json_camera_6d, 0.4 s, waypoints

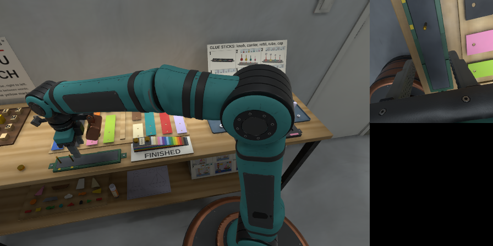R -384 90 719, -1 70 71, -20 -70 69, 52. Camera 1448, 2 -70 -71
{"arm": {"position": [-0.384, 0.090, 0.719], "rotation": [-0.980, 0.136, -0.148, -0.201, -0.699, 0.686], "gripper": 0.052}}

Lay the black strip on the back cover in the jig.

{"arm": {"position": [-0.403, 0.067, 0.736], "rotation": [-0.830, 0.386, -0.403, -0.557, -0.599, 0.575], "gripper": 0.052}}
